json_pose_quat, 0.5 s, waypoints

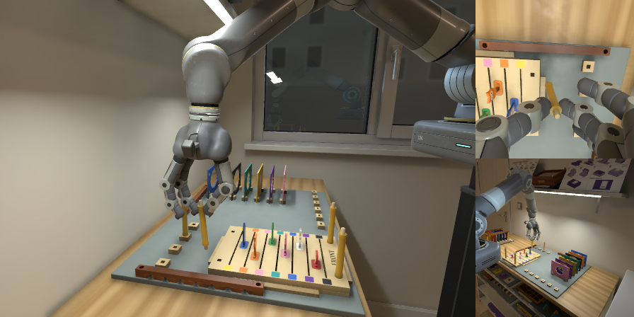R 711 94 149, 6 -1 -100, 97 -24 6, 7, tips 0 -16 176, 30 37 178, 0 14 180, -30 37 178. Base. Camera 652 612 361, -3 -98 -21, -100 3 1
{"arm": {"position": [0.711, 0.094, 0.149], "rotation": [0.022, 0.786, 0.618, 0.018], "gripper": 0.007, "thumb": [0.000, -0.016, 0.176], "index": [0.030, 0.037, 0.178], "middle": [0.000, 0.014, 0.180], "ring": [-0.030, 0.037, 0.178]}, "base": [0.000, 0.000, 0.000]}

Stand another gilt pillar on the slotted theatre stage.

{"arm": {"position": [0.676, 0.116, 0.146], "rotation": [0.031, 0.785, 0.618, 0.025], "gripper": 0.000, "thumb": [0.000, -0.007, 0.172], "middle": [0.000, 0.001, 0.175]}}
